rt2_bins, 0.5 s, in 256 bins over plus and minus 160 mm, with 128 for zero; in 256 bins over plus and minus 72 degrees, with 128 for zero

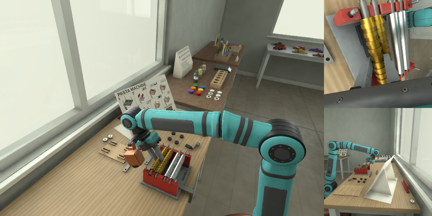R 598 17 93, -60 -1 -80, -80 0 60, 24. Base. Camera 358 576 740, 34 -78 -53, -90 -43 6

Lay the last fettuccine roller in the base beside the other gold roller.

0 128 127 124 128 128 128 255 128 128 128
